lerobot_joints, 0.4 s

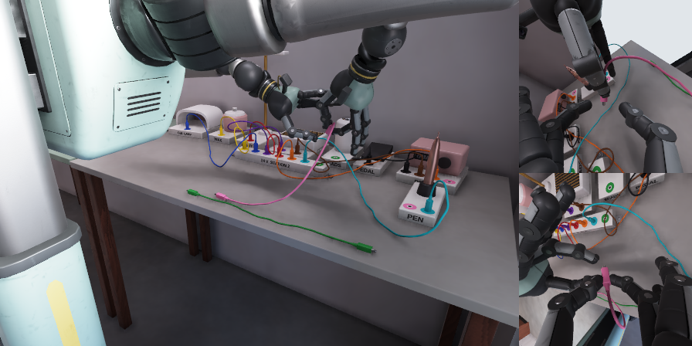R joints 124 77 -120 126 -56 14 -126, 476 -256 977, 25 46 -85, 4 -88 -47, 4, tips 0 -11 143, 23 79 145, 0 11 145, -23 79 145. L joints 69 19 -78 99 -37 0 118, 488 -221 966, 1 -88 -47, -77 29 -57, 40, tips 0 29 145, 23 -102 129, 0 -28 146, -23 -103 129. Torso joints 690. Base. Camera -255 -529 1180, 77 50 -39, 54 -84 -1
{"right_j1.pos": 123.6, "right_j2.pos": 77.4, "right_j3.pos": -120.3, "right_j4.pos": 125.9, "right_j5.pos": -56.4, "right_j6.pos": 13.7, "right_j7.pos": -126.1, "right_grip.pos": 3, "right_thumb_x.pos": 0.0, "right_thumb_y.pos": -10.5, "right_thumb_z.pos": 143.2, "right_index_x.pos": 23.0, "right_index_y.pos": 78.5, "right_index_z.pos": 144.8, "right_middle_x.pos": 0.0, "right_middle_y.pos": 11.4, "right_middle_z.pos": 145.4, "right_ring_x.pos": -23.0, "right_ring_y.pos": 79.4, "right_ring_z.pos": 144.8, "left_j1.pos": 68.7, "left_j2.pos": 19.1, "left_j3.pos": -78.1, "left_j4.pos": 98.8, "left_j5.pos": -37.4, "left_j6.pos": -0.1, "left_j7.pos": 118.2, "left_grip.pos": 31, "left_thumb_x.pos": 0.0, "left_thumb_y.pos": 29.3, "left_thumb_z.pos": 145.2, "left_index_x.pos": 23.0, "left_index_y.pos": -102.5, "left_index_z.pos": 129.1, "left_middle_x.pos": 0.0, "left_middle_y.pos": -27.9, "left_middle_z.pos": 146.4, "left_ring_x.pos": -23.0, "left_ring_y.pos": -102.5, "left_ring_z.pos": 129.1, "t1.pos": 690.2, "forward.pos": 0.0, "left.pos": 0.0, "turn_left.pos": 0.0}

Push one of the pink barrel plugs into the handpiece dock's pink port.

{"right_j1.pos": 123.2, "right_j2.pos": 80.9, "right_j3.pos": -118.5, "right_j4.pos": 118.7, "right_j5.pos": -63.4, "right_j6.pos": 17.7, "right_j7.pos": -109.7, "right_grip.pos": 0, "right_thumb_x.pos": 0.0, "right_thumb_y.pos": 26.1, "right_thumb_z.pos": 116.5, "right_index_x.pos": 23.0, "right_index_y.pos": 78.6, "right_index_z.pos": 144.9, "right_middle_x.pos": 0.0, "right_middle_y.pos": -38.9, "right_middle_z.pos": 98.8, "right_ring_x.pos": -23.0, "right_ring_y.pos": 80.1, "right_ring_z.pos": 144.4, "left_j1.pos": 71.0, "left_j2.pos": 24.0, "left_j3.pos": -78.0, "left_j4.pos": 103.9, "left_j5.pos": -38.6, "left_j6.pos": 0.0, "left_j7.pos": 112.3, "left_grip.pos": 32, "left_thumb_x.pos": 0.0, "left_thumb_y.pos": 30.2, "left_thumb_z.pos": 145.2, "left_index_x.pos": 23.0, "left_index_y.pos": -102.6, "left_index_z.pos": 128.9, "left_middle_x.pos": 0.0, "left_middle_y.pos": -27.5, "left_middle_z.pos": 147.0, "left_ring_x.pos": -23.0, "left_ring_y.pos": -102.8, "left_ring_z.pos": 128.8, "t1.pos": 690.2, "forward.pos": 0.0, "left.pos": 0.0, "turn_left.pos": 0.0}
